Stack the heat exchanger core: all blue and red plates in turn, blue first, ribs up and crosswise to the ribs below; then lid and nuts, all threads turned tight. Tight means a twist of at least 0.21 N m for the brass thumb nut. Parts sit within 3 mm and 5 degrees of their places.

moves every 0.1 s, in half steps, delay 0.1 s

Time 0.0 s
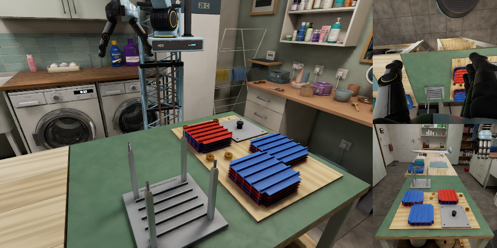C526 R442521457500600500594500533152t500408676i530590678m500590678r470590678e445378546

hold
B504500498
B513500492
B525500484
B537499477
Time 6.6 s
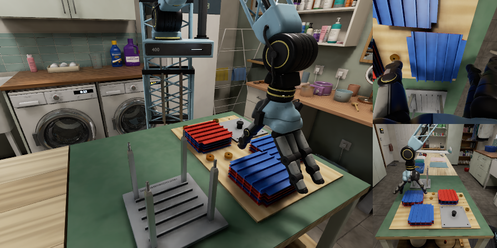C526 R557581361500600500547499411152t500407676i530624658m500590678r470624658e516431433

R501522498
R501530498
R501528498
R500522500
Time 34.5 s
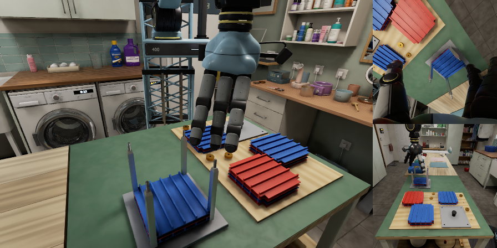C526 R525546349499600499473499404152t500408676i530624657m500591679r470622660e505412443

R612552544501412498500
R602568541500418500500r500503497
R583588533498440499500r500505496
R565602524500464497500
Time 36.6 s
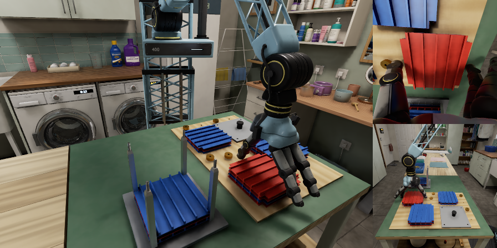C526 R557591361500600499546499411152t500408676i530624657m500591679r470625657e519438431

hold
hold
Rt500501500m500498500
R499500502t500505500m500495500
hold
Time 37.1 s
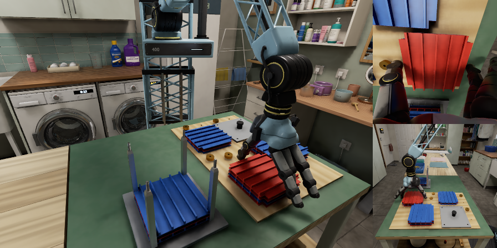C526 R557592361501600499546499411152t500409677i530624657m500589679r470625657e519439431

Rt500503499m500497499
R500498500t500503499m500497499
Rt500503499m500496499
Rt500501500m500497501
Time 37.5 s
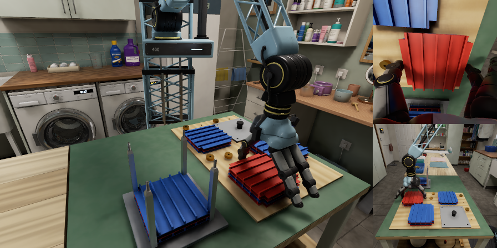C526 R557592361501600499546499411148t500413676i530624657m500585678r470625657e519438431

Rt500505503i500496504m500489504r500495504
R500494500t500510504i500493506m500482505r500493506
R500488500t500512504i500493506m500480505r500493506
R500470500t500514504i500492506m500481504r500492506
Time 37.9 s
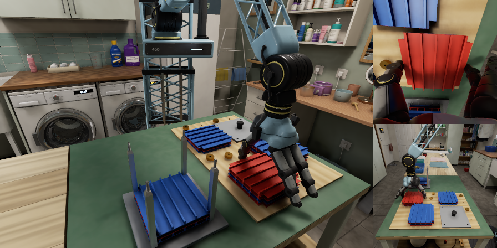C526 R557591361501600499546499411145t500414677i530620661m500582679r470620661e519438431

R497450500t500514503i500492506r500492506
R490420497i500492506r500492506
R480396493t500513503i500492505r500492505
R462384484i500492505r500492505
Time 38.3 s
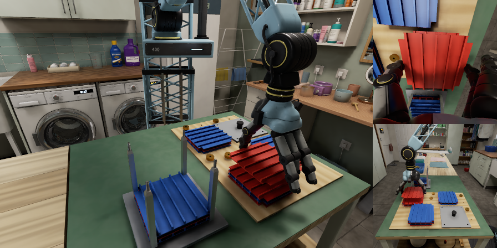C526 R556578360501600499546499411144t500414676i530611668m500582679r470611668e517431434

R444388478i500493504r500493504
R423402469i500493504r500492504
R406418462
R392438457i500495502r500495503
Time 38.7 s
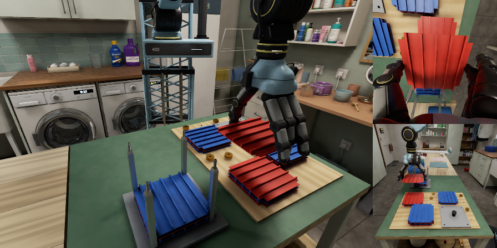C526 R545558356501600499546498411144t500414676i530603673m500582679r470602673e507416440

R386454455r500495502
R383470452i500497501
R380482453502502501500i500496501
R380492453
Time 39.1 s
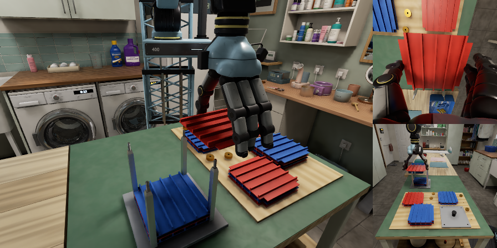C526 R517547345501600499546499411144t500414676i530597675m500582679r470595676e493413439

R384500455502500501500
R399508461
R418518469
R450526480
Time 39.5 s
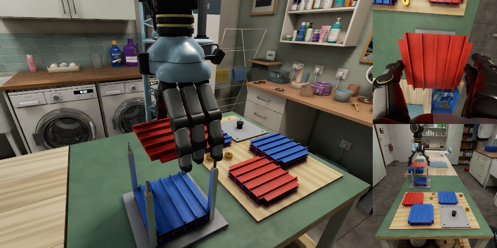C526 R494547336500600501546500411144t500414676i530594676m500582679r470595676e481417435

R476528492
R492516497
R498504499
R500500500
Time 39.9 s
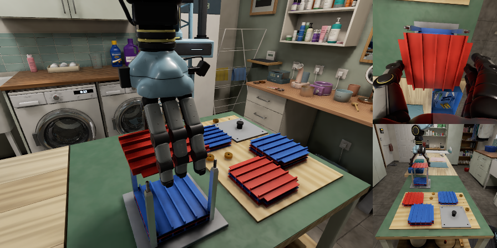C526 R489552334500600500546500411144t500414676i530594676m500582679r470595676e477422432

hold
hold
hold
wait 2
R511510506
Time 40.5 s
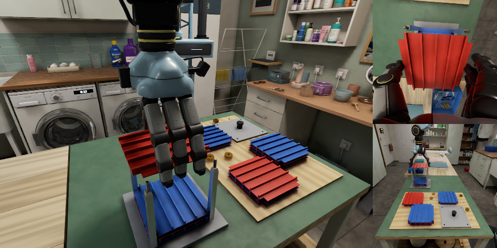C526 R489552334500600500546500411144t500414676i530594676m500582679r470595676e478422432

R520522510500502500500
R518534509
R509540504
R502546501
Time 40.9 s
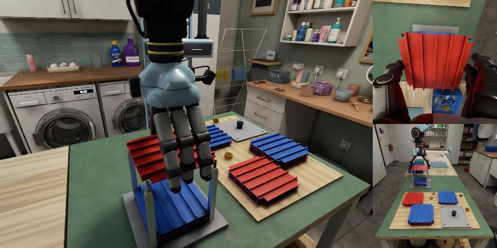C526 R492557336500600500545500411144t500414676i530594676m500582679r470595676e479423431

R500552500
R500570503
R500584500
R500590500
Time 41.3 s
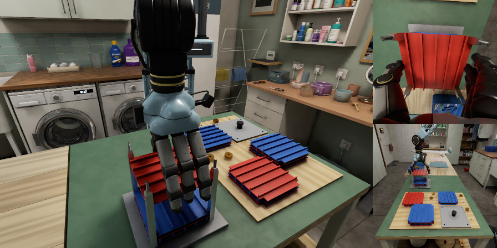C526 R492571336500600501545501411144t500414676i530594676m500582679r470595676e480430427

R500584500
R499564502
R499542502
R500520500
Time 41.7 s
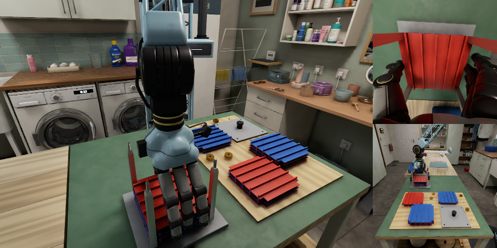C526 R492587336500600501545501411144t500414676i530594676m500582679r470595676e480441422

R500506500
Rt500514504m500482504
hold
hold
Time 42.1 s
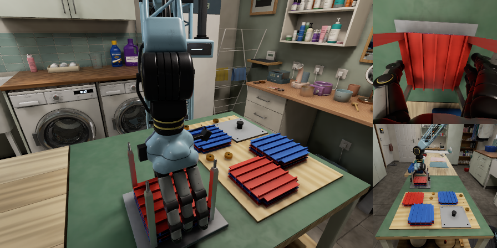C526 R492589336500600500545500411144t500414676i530594676m500582679r470595676e481443421

Rt500507502m500491502
Rt500499500m500499500
R502500501m500501500
R502494501t500499500
R500474500m500500501
R499448502t500499501i500502499m500501501r500502499
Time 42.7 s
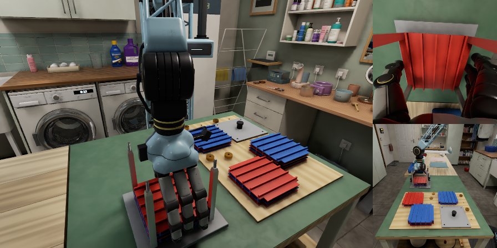C526 R492588336500600500545500411149t500412676i530594676m500584678r470595676e481442421

R500414500t500496500i500507497m500505500r500507497
R500386500t500496500i500515492r500518490
R500368500i500521488m500504499r500520488
R506368505t500498500i500517490r500518488
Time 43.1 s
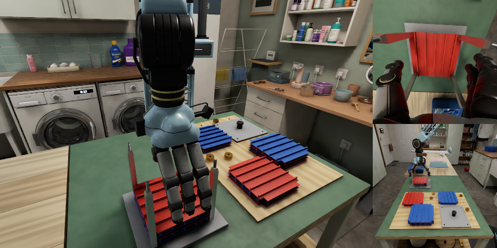C526 R492571336500600500545500411152t500409676i530601673m500589679r470603672e480431426

R538388526t500499500i500512492r500513491
R574416548i500509493r500508493
R601448566r500505496
R610474573i500504496
